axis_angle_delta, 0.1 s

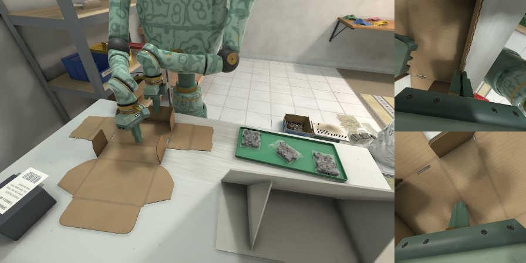R 473 -64 824, 12 9 -99, 98 -20 10, 0. L 326 -39 866, 4 0 -100, -99 -10 -4, 3. Base. Camera 903 255 1297, -73 -15 -66, -22 98 1

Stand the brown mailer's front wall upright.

right position: 2.3 -2.8 1.6; rotation: -0.32 0.34 0.88 8.0
left position: 0.1 0.1 -0.4; rotation: 0.17 -0.93 0.34 0.4; gripper: 0.0
base: 0.0 0.0 0.0
